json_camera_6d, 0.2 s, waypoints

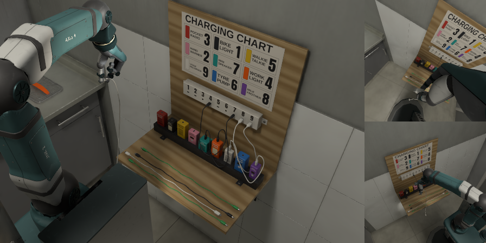R -233 -130 1101, -40 77 50, 67 -12 73, 1, tips 16 35 124, 16 57 126, 7 45 63. Base. Camera 1989, 0 -74 -67
{"arm": {"position": [-0.233, -0.130, 1.101], "rotation": [-0.625, -0.627, 0.465, 0.669, -0.123, 0.733], "gripper": 0.001, "thumb": [0.016, 0.035, 0.124], "index": [0.016, 0.057, 0.126], "middle": [0.007, 0.045, 0.063]}, "base": [0.000, 0.000, 0.000]}

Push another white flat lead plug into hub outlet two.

{"arm": {"position": [-0.233, -0.090, 1.140], "rotation": [-0.625, -0.627, 0.465, 0.669, -0.124, 0.732], "gripper": 0.000, "thumb": [0.017, 0.046, 0.121], "index": [0.018, 0.046, 0.122], "middle": [0.006, 0.045, 0.063]}, "base": [0.000, 0.000, 0.000]}
